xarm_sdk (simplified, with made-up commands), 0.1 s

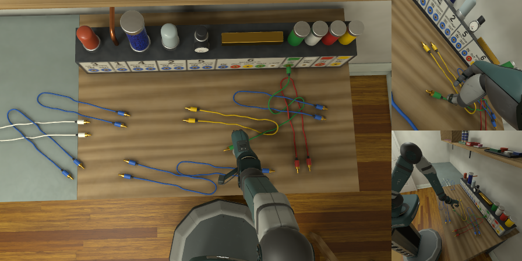R 507 112 71, 9 -5 -99, 95 31 6, 13, tips 15 27 124, 15 67 125, 7 43 74. Base. Camera 366 235 1276, 13 2 -99, 19 -98 1
arm.set_servo_cartesian([507.3, 111.9, 71.3, 176.3, 4.4, 107.7])
arm.set_gripper_position(118)
arm.move_thumb(14.9, 26.6, 124.2)
arm.move_index(15.3, 66.8, 125.3)
arm.move_middle(6.6, 43.1, 74.4)
base.move(0.0, 0.0, 0.0)

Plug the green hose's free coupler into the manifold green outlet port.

arm.set_servo_cartesian([497.5, 121.4, 48.3, 176.9, 7.8, 113.8])
arm.set_gripper_position(124)
arm.move_thumb(15.7, 26.0, 123.9)
arm.move_index(15.2, 66.8, 125.3)
arm.move_middle(6.6, 43.1, 74.5)
